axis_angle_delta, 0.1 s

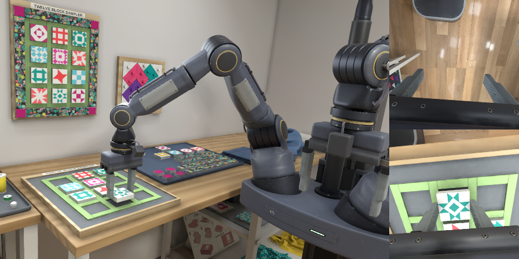R 499 -392 53, 0 0 -100, 100 3 0, 56. L 414 163 229, 0 0 -100, 0 100 0, 110. Base. Camera 955 332 421, -70 -69 -19, -71 70 9

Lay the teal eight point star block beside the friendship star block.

right position: 0.0 -0.1 -1.0; gripper: 5.1
left position: 0.0 0.0 0.0
base: 0.0 0.0 0.0
